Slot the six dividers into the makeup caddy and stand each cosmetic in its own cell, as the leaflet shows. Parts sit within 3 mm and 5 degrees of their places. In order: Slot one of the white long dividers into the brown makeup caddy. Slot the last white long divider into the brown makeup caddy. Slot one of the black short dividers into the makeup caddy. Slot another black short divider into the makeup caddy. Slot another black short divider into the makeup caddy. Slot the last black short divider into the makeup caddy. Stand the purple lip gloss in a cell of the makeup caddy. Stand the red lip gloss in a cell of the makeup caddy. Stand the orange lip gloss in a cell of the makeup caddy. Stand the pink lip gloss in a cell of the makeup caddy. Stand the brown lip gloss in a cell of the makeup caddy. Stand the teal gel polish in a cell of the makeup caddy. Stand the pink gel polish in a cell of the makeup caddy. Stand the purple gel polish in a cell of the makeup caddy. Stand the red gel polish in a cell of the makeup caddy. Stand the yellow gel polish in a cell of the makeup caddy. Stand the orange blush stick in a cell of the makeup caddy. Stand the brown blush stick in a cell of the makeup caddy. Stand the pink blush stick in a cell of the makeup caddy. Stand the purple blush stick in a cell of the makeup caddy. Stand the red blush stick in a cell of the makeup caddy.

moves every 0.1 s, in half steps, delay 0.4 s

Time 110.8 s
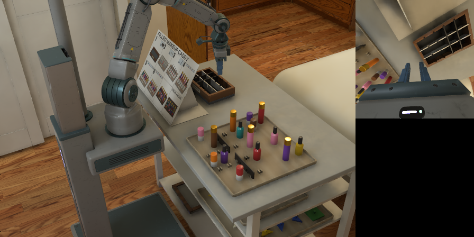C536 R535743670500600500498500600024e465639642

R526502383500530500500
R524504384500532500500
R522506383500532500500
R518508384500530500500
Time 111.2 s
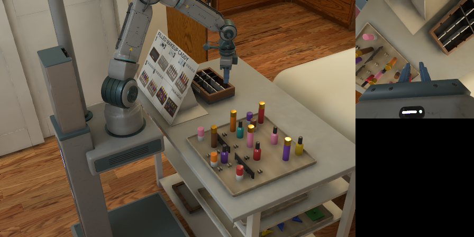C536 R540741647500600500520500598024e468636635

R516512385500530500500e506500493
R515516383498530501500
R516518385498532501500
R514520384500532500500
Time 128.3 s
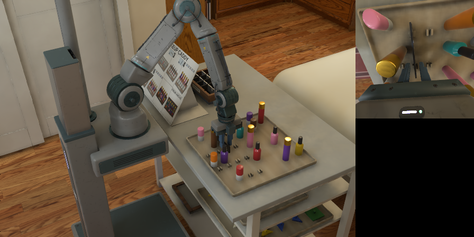C536 R533780588500600500590500544024e496647621

hold
R499502496
hold
hold
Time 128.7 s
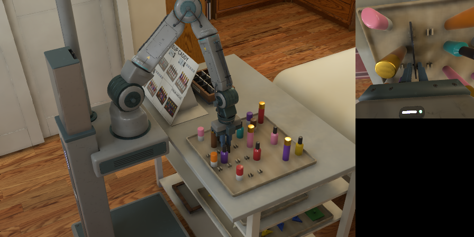C536 R533780588500600500590500544003e496647621

hold
hold
hold
hold
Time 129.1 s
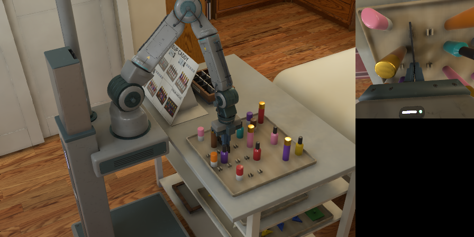C536 R533780588500600500590501544003e496647621

R500504494
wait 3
R497490497
R499472498
R498442501
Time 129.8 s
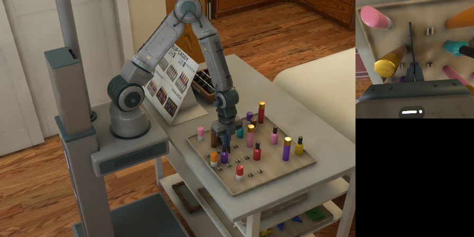C536 R534780588500600500590500544003e496647620

R500418504500496500500
R504402516500482500500
R507402529500468500500
R514412553500460500500
R518426570500458500500
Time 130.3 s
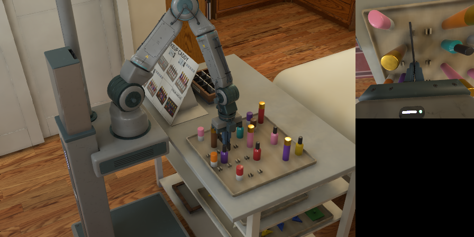C536 R534774588500600500590500544003e492644621

R524444587500458500500e474502538
R527462594500458500500e488514543
R529478600500458500500e500520545
R529486600503458501500e506522543
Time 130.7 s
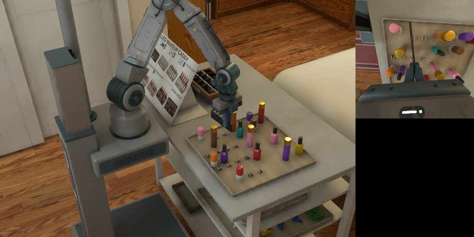C536 R535755594500600500581500559003e476634622

R528494601503460501500
R528502601503460501500
R527512599503458501500
R525518595503458501500
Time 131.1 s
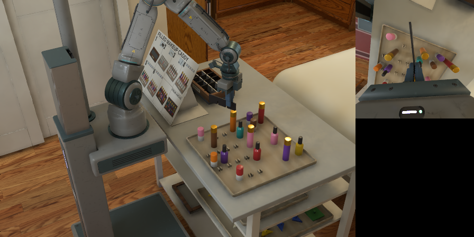C536 R539745614500600499560501580003e470633627

R510520601503458501500
R498522608502458499500
R489528607500460500500
R487532606500460500500
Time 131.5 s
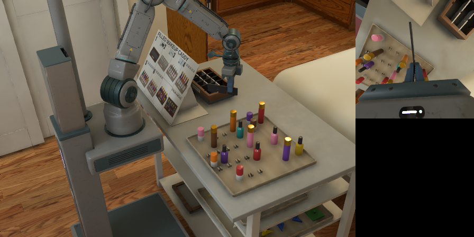C536 R543744636500600499534501594003e473637633

R485540602502458499500e489542562
R488544597502458499500
R491548593502460499500
R490546592502460499500
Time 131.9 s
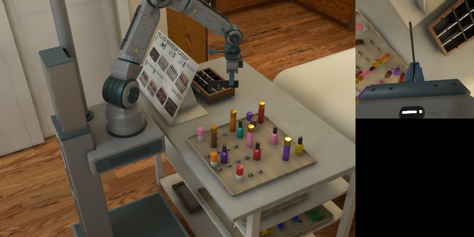C536 R545749657500600500505500600003e474642640

R486542587502462499500
R487536573500468500500
R492524548501480502500
R495514527503488501500
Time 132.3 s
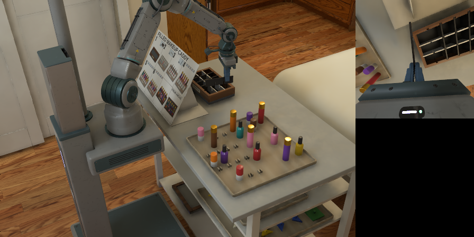C536 R542757678500600499476501597003e475650649

R499506509
hold
R501502497500500500500
hold
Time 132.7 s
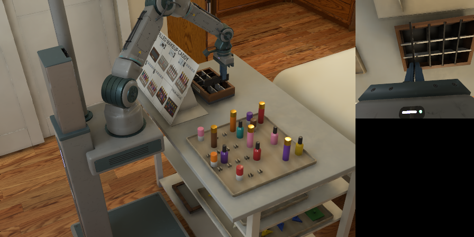C536 R540764694500600499455501589003e476657655

hold
R501502497
R504502499
hold
R503502497
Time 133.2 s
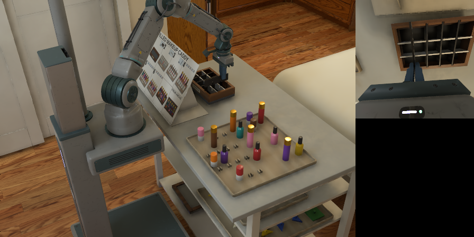C536 R540765695500600500453500588003e477657655

hold
R501502497
hold
hold
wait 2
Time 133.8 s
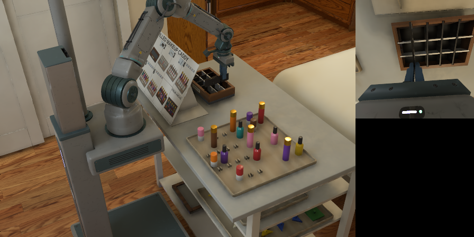C536 R540765695500600500453500588003e477657656

hold
R498510494
R495518493
R495524493
R496524495
R499526496
R501530497
R501538497
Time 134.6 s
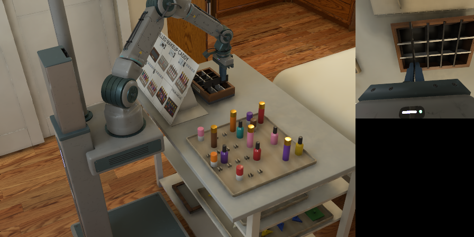C536 R539767695500600500453500588003e477658656

R500542496
R501534497
R500524496
R501512497500500500500
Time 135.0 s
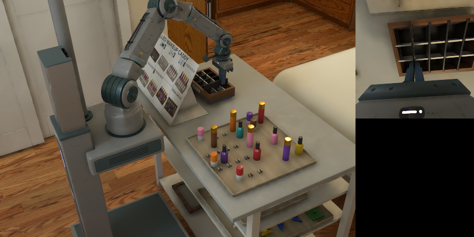C536 R539772695500600500453500588003e478660657

hold
hold
R501506497500500500511
hold
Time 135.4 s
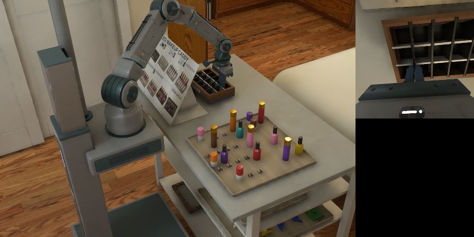C536 R539778695500600500453500588003e480663658

hold
hold
R501494497
R501484497
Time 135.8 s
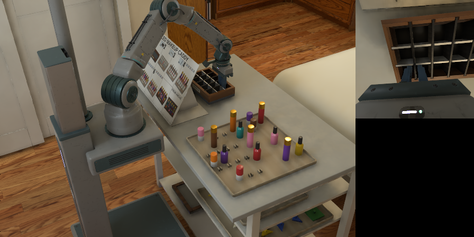C536 R539778695500600500453500588014e480664658

R500464496e470494516
R502442493e465484509
R508436476500500500532e470476499
R521446449
R533458423
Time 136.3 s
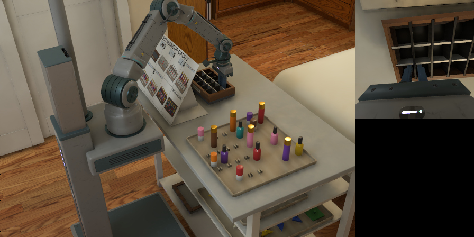C536 R539777695500600500453500588014e480663658

R542464407500498500500
R543468398
R544470396
R544472396
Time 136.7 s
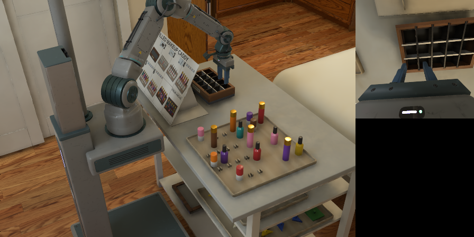C536 R541765690501600500453500588046e477656654

R546476395499498503500e507486478
R546478395e507490480
R546482395
R545484393500500500500
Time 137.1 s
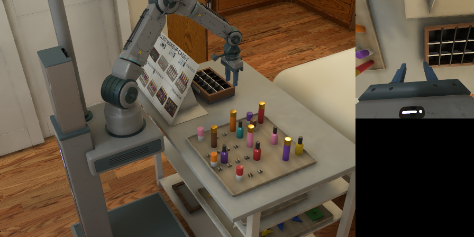C536 R549758671501600500453500588046e481649644

R545486393
R545490393500498500500
R545492393
R547496392
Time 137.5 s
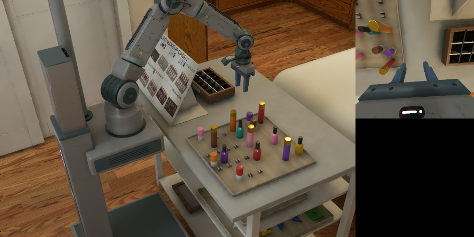C536 R557753650500600500452500588046e487647635

R547498392e516504481
R545502393e516506481
R545504393500498500500e517508478
R543504394
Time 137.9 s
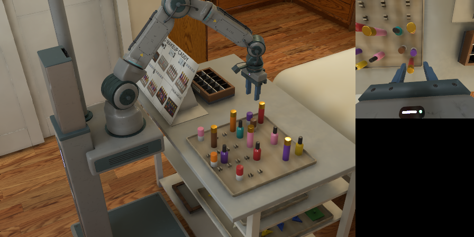C536 R566750628500600500451500587046e493646625

R543506394
R540508397
R538508398
R531506407
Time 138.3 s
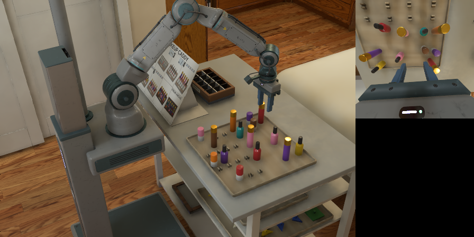C536 R575750606499600500450500587046e501650616

R519504420499498496500
R507498444
R507502463
R508508476
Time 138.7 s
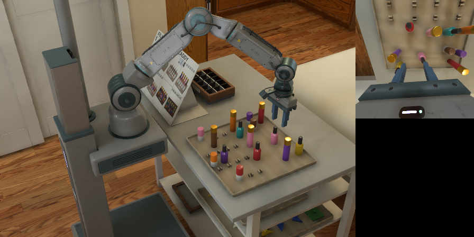C536 R586753584498600500450499587046e508654606

hold
hold
hold
hold
